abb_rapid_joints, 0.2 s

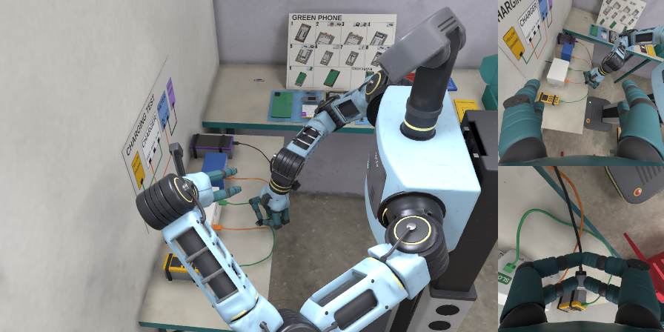R joints 28 40 -60 127 32 -89 -69, 377 -88 59, 28 13 -95, -72 68 -12, 0, tips 19 -4 110, 19 6 111, -19 11 108, -19 -11 108. L joints 70 42 -31 92 -69 99 -111, 475 132 427, -3 -75 -66, -96 -15 22, 112, tips 19 66 131, 19 -66 131, -19 -66 131, -19 66 131. Torso joints 780. Base. Camera 277 731 1077, 12 -71 -69, -99 -12 -5
T_ROB_R: MoveAbsJ [28.3,39.9,-60.3,127.3,32.1,-88.9,-68.8], vmax, fine, tool0;
T_ROB_R: g_MoveTo 0.0;
T_ROB_R: Set_thumb [18.6,-3.8,109.5];
T_ROB_R: Set_index [18.6,6.3,110.6];
T_ROB_R: Set_middle [-18.6,10.8,108.2];
T_ROB_R: Set_ring [-18.6,-11.3,108.4];
T_ROB_L: MoveAbsJ [70.0,41.5,-31.2,92.5,-68.6,99.2,-110.7], vmax, fine, tool0;
T_ROB_L: g_MoveTo 111.7;
T_ROB_L: Set_thumb [18.6,66.1,131.1];
T_ROB_L: Set_index [18.6,-66.1,131.0];
T_ROB_L: Set_middle [-18.6,-66.1,131.0];
T_ROB_L: Set_ring [-18.6,66.1,131.0];
Set_torso [780.3];
Set_base [0.0,0.0,0.0];

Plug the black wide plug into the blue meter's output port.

T_ROB_R: MoveAbsJ [23.1,48.7,-53.6,131.0,31.3,-83.7,-59.6], vmax, fine, tool0;
T_ROB_R: Set_thumb [18.6,4.0,103.8];
T_ROB_R: Set_index [18.6,-5.7,100.6];
T_ROB_R: Set_middle [-18.6,2.4,102.0];
T_ROB_R: Set_ring [-18.6,-2.8,102.5];
T_ROB_L: MoveAbsJ [70.0,41.5,-31.3,92.5,-68.7,99.2,-110.7], vmax, fine, tool0;
T_ROB_L: Set_ring [-18.6,66.2,131.0];
